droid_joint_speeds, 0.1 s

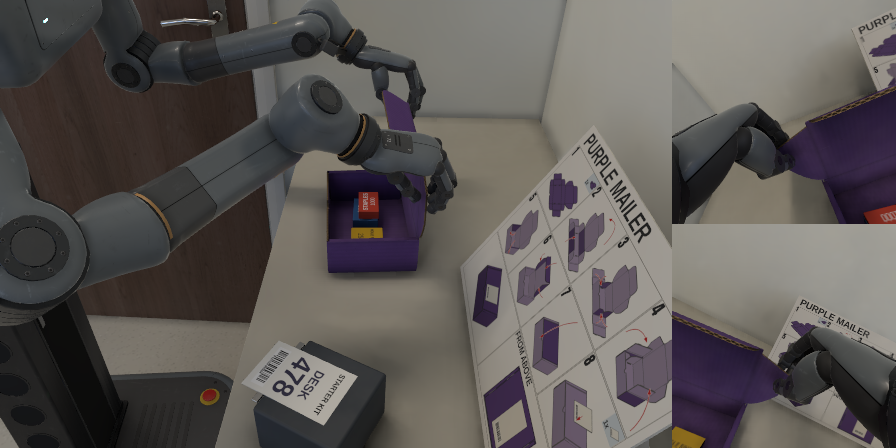R joints 20 40 -51 109 -5 -56 82, 584 -87 956, 27 24 -93, 96 -12 25, 7, tips 17 35 123, 25 59 125, 6 58 125, -13 56 121. L joints 1 13 -12 108 8 -52 25, 597 197 947, 26 -25 -93, -96 -7 -25, 5, tips 17 -35 124, 24 -56 125, 6 -57 125, -13 -55 121. Torso joints 769. Base. Camera 445 -754 1394, 2 81 -59, 100 -4 -2

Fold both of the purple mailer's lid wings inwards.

[0.00, 0.00, 0.00, 0.00, 0.00, 0.00, 0.00, 1.00, 0.000, 0.009, -0.001, -0.001, -0.017, 0.000, 0.000, -0.016, 0.001, 0.001, -0.010, 0.000, 0.00, 0.00, 0.00, 0.00, 0.00, 0.00, 0.00, 1.00, 0.000, -0.014, 0.001, -0.001, 0.010, 0.000, 0.000, 0.011, -0.001, 0.000, 0.000, 0.000, 0.000, 0.000, 0.000, 0.00]
